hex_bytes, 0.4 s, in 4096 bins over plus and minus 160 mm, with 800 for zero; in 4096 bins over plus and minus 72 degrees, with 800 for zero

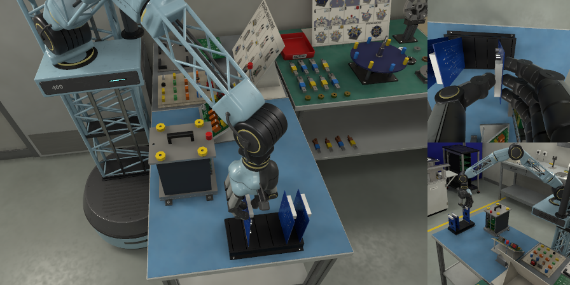R 65 723 426, -4 100 -1, -99 -4 -11, 7, tips 0 -16 175, 30 14 177, 0 14 178, -30 14 177. Base. Camera 928, -3 75 66, 100 4 0

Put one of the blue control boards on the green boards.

7B68DD38B8057FD800FFF800800800800800800800800800800800800800800800
